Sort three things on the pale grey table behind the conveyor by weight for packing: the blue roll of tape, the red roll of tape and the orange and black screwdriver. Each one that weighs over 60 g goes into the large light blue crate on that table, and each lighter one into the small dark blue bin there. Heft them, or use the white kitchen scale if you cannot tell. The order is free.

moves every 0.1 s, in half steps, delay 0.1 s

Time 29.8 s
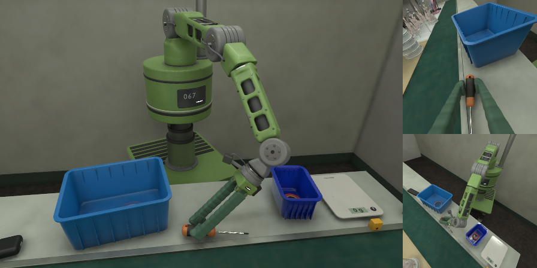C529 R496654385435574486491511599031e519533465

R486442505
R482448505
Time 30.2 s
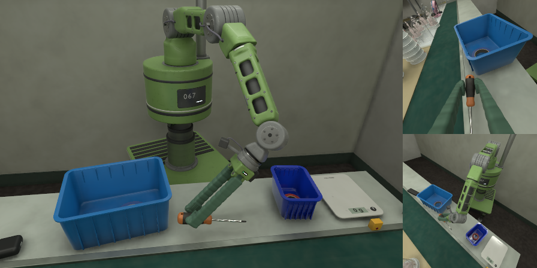C529 R493643386435575487492511599031e517520465

R496490502
hold
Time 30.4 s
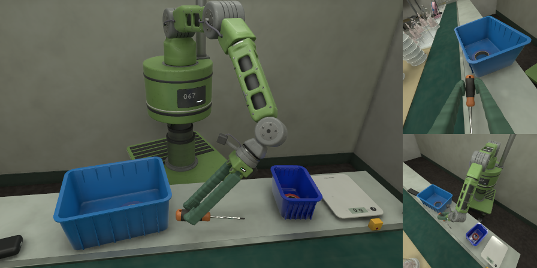C529 R492642386435575487492510599031e517518465

R500500500
hold
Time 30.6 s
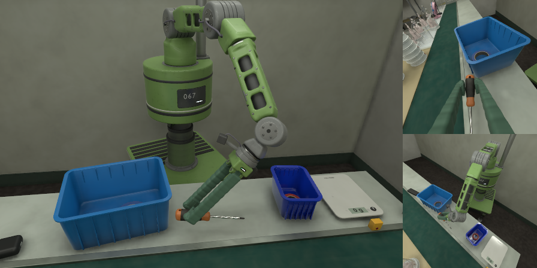C529 R492642386434574487492510599031e517519465

hold
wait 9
R505482510
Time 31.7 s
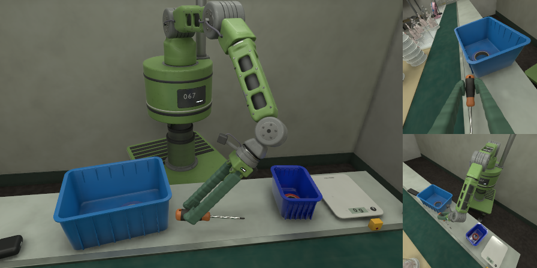C529 R492642386434574487492510599031e517519465

R509462519500498500500
R512438531502496500500
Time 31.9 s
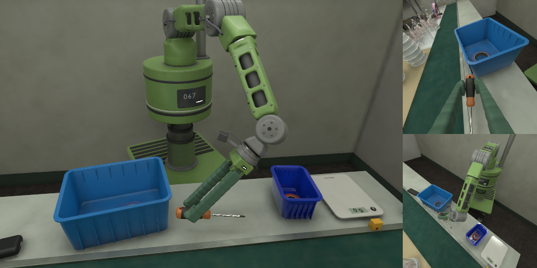C529 R493638388434574486491511599031e518513466

R507424542504494502500
R483418545506490502500
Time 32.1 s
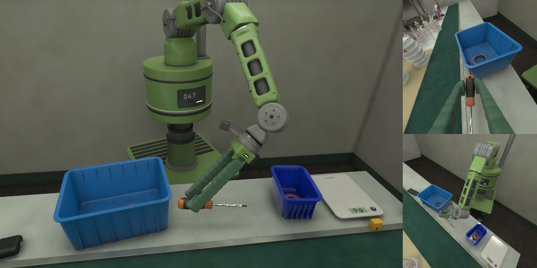C529 R494630392435574484488510599031e518502469

R455420545508486501500
R426436537508484503500
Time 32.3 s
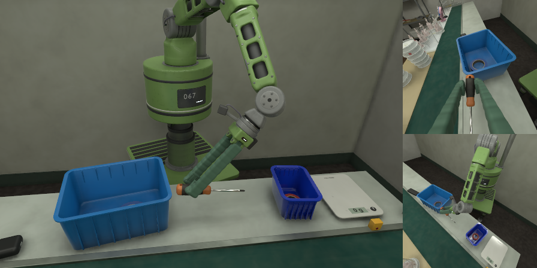C529 R489621397436574482481508598031e515489473

R408456528508484503500
R397474519510484503500
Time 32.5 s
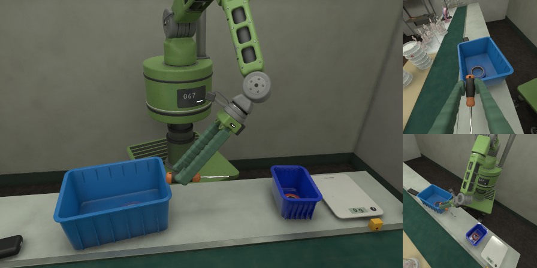C529 R479616400436574479475505597031e509480475

R393484513508484503500
R392492509508482503500
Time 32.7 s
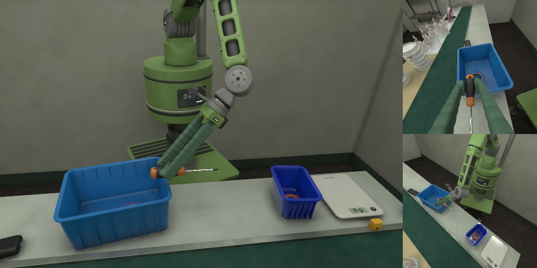C529 R467614402437574478469502595031e502475476

R392496507508482503500
R392502507506482504500
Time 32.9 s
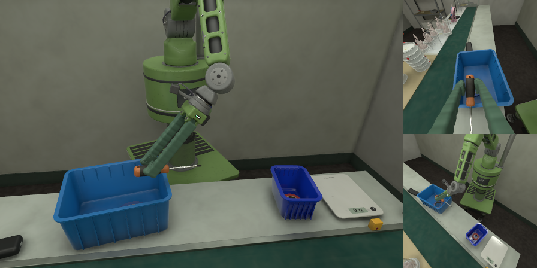C529 R455613403438574476462498592031e495472476

R392508507506482504500
R396518505506482504500
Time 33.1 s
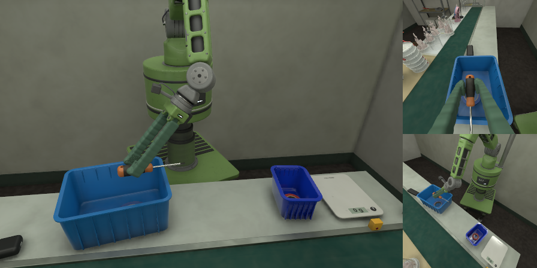C529 R443614403439574473455495589031e487470475

R400530505506482504500
R408550504504486504500
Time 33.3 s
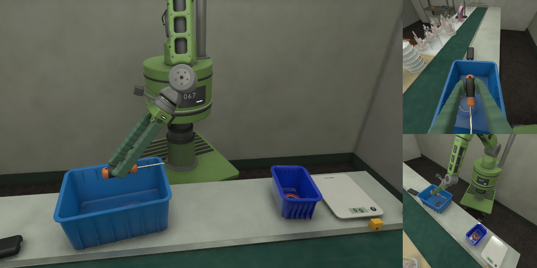C529 R432618404440574471449492586031e480471474

R420566505502490502500
R442584502
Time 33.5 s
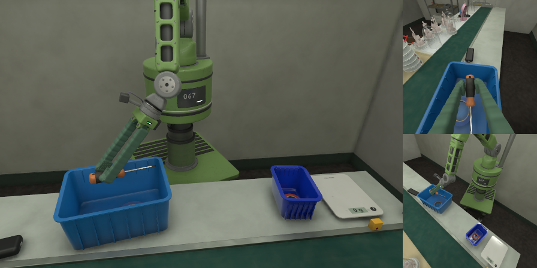C529 R423625404440574470446491584031e473476471

R464596500500498500500
R482598501
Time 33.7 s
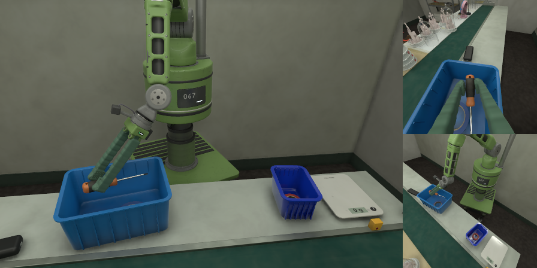C529 R418635405441575470446491583031e470485466

R492594499
R494578498
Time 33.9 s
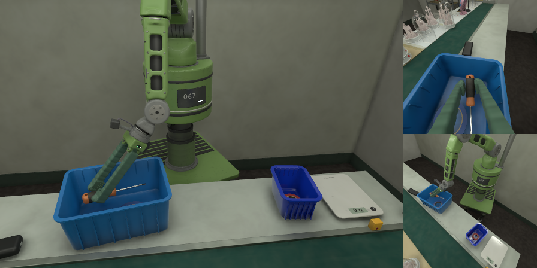C529 R417646405440574470446490583031e469494463

R496562500
R498542500
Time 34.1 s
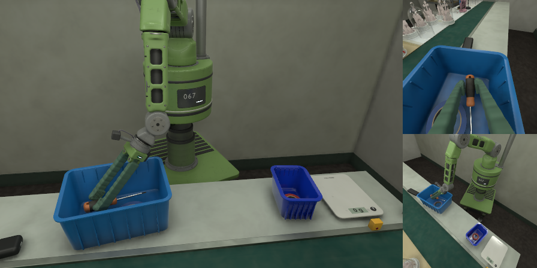C529 R416653404440574469446491583031e468500460

R498528500
hold
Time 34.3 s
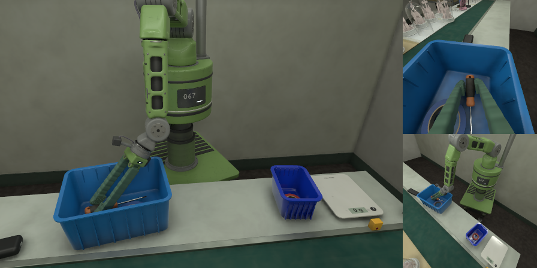C529 R416657404441574469445491583031e468503460

hold
R500498500
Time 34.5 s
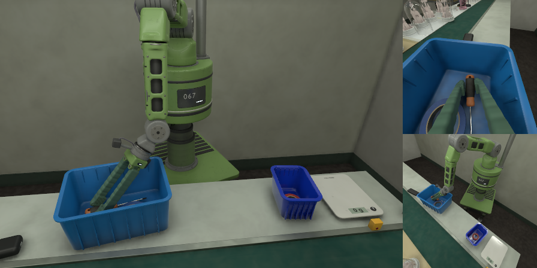C529 R416657405441574469445491583031e468504460

R500500500
R500500500500500500517
R500500500
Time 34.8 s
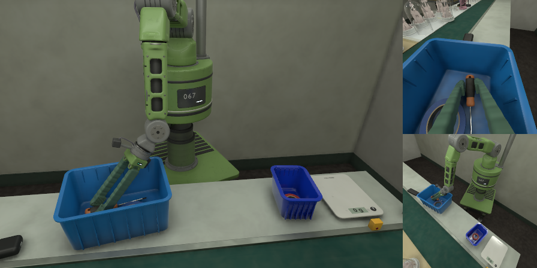C529 R416657405441574469445491583031e468504460

hold
hold
hold
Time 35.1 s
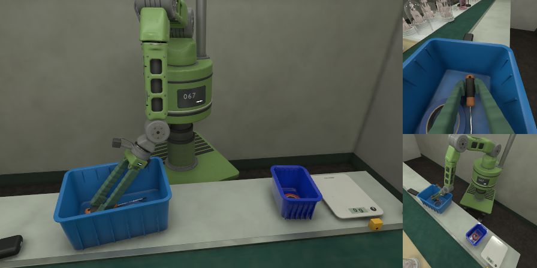C529 R416657405441574469445491583031e468504460

hold
hold
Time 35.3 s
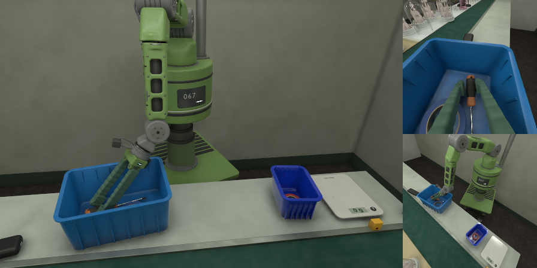C529 R416657405441574469445491583044e468504460

hold
hold
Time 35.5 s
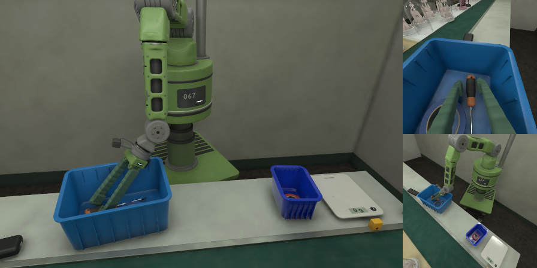C529 R416657405441574469445491583048e467504460

hold
R506484504
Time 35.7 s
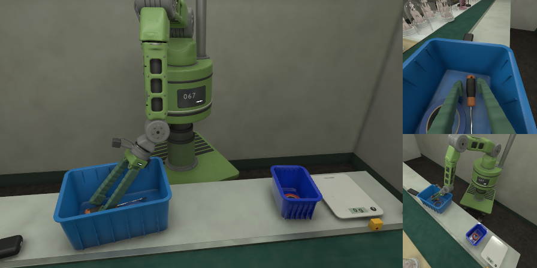C529 R416657405441574469445491583048e467504460

R516466507
R527444512
